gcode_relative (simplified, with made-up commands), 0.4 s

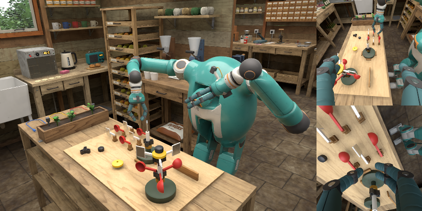R 385 -276 159, 14 17 -98, -86 50 -3, 25, tips 0 -22 145, 12 20 146, -12 21 147. L 428 171 384, 7 -78 -62, -99 0 -11, 126, tips 0 75 145, 12 -74 147, -12 -74 147. Base. Camera 1181 685 715, -66 -66 -36, -70 72 -3

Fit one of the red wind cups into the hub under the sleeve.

T1 G91 G1 X14.4 Y-87.0 Z-25.8 A-2.3 B1.3 C17.7 S25.8
